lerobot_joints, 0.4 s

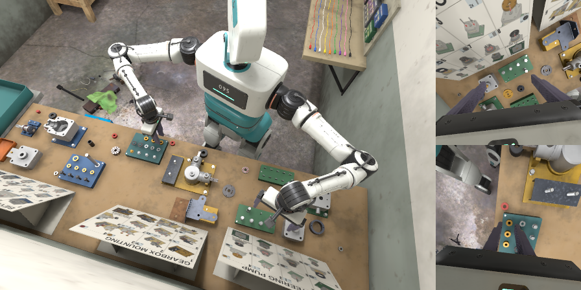R joints 80 57 -86 126 83 -89 -41, 357 -219 71, 0 0 -100, 94 34 0, 34. L joints 92 75 -73 106 96 -108 32, 400 400 213, 0 0 -100, -1 -100 0, 128. Torso joints 392. Base. Camera 674 333 1090, -39 -26 -88, -59 81 2
{"right_j1.pos": 79.7, "right_j2.pos": 57.5, "right_j3.pos": -86.0, "right_j4.pos": 126.3, "right_j5.pos": 83.0, "right_j6.pos": -89.5, "right_j7.pos": -41.0, "right_grip.pos": 27, "left_j1.pos": 91.8, "left_j2.pos": 74.9, "left_j3.pos": -72.7, "left_j4.pos": 106.2, "left_j5.pos": 96.1, "left_j6.pos": -108.1, "left_j7.pos": 32.0, "left_grip.pos": 100, "t1.pos": 392.1, "forward.pos": 0.0, "left.pos": 0.0, "turn_left.pos": 0.0}

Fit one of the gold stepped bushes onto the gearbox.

{"right_j1.pos": 79.5, "right_j2.pos": 57.4, "right_j3.pos": -86.1, "right_j4.pos": 126.3, "right_j5.pos": 82.6, "right_j6.pos": -89.3, "right_j7.pos": -41.3, "right_grip.pos": 27, "left_j1.pos": 91.9, "left_j2.pos": 74.9, "left_j3.pos": -72.7, "left_j4.pos": 106.2, "left_j5.pos": 96.1, "left_j6.pos": -108.1, "left_j7.pos": 32.0, "left_grip.pos": 100, "t1.pos": 392.1, "forward.pos": 0.0, "left.pos": 0.0, "turn_left.pos": 0.0}
